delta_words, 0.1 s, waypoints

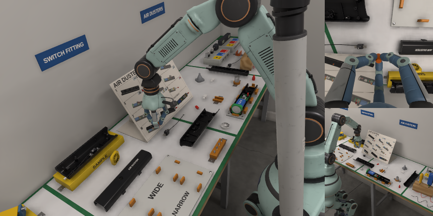R -90 579 762, 0 100 0, -88 0 -48, 7, tips 0 -13 146, 10 6 146, -10 6 146. Base. Camera 1498, -7 55 83, 99 12 0

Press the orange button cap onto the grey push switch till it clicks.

R right 0 tipaway 0 open 3t500520489i475486481m525486481 B499499500
